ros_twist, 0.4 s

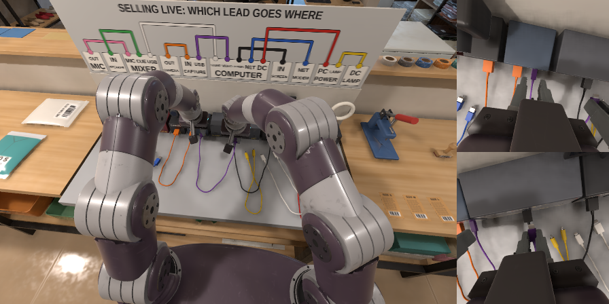R 537 37 63, 34 1 -94, 0 -100 0, 16. L 561 184 67, 35 0 -94, 1 -100 0, 26. Base. Camera 18 8 649, 61 7 -79, 11 -99 0

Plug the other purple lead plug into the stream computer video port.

right_twist: {linear: {x: 0.030, y: 0.102, z: -0.037}, angular: {x: -0.02, y: 0.00, z: 0.02}}
right_gripper: {position: 0.000}
left_twist: {linear: {x: -0.141, y: 0.049, z: 0.015}, angular: {x: 0.00, y: 0.00, z: 0.00}}
left_gripper: {position: 0.026}
cmd_vel: {linear: {x: 0.000, y: 0.000}, angular: {z: 0.000}}
